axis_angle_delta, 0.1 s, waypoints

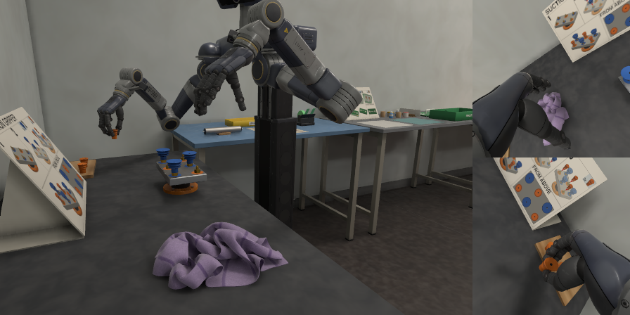R 522 -173 1008, 1 0 -100, 91 41 1, 12, tips 14 32 124, 25 59 125, 6 60 125, -10 43 56, -22 41 51. L 401 432 1141, 0 0 -100, -100 0 0, 96, tips 15 12 123, 21 -106 124, 4 -106 125, -13 -107 122, -28 -104 102. Base. Camera 783 1092 1213, -52 -82 -25, -84 54 0

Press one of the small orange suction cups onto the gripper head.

right position: -4.3 6.3 0.0; rotation: -0.04 0.46 -0.89 1.1; gripper: 0.1; thumb: 0.3 1.9 -0.7; index: -0.3 -1.2 -0.5; middle: 0.0 -0.9 -0.4; ring: 0.1 -0.1 0.1; little: 0.1 0.0 0.1
left position: 0.1 0.0 0.0; rotation: 0.31 -0.95 -0.01 0.1
base: 0.0 0.0 0.0
